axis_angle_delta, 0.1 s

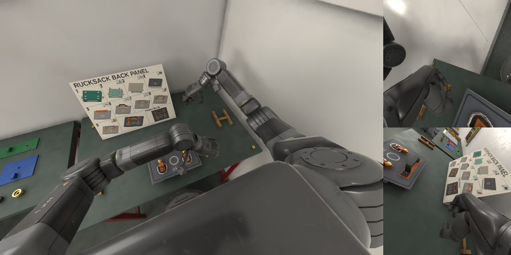R 523 -237 957, -1 0 -100, 26 97 0, 15, tips 17 26 106, 17 68 108, 6 43 74, -10 40 66, -22 39 60. L 249 -191 908, 23 -13 -96, 51 86 0, 5, tips 18 -32 106, 18 -61 108, 7 -44 66, -10 -41 59, -21 -41 54. Base. Head -23 55. Camera 59 -32 1464, 53 -22 -82, -39 -92 0

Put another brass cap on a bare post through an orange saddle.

right position: 0.0 0.1 0.0; rotation: -0.97 0.25 0.04 0.1; gripper: 1.5; thumb: 0.0 0.0 0.0; index: 0.0 0.0 0.0; middle: 0.0 0.0 0.0; ring: 0.0 0.0 0.0; little: 0.0 0.0 0.0
left position: 1.2 4.4 1.8; rotation: 0.01 0.00 1.00 14.5; gripper: 0.1; thumb: 0.0 -0.1 -0.1; index: 0.1 0.4 -0.2; middle: 0.0 0.0 0.0; ring: 0.0 0.0 0.0; little: 0.1 0.1 0.1
base: 0.0 0.0 0.0
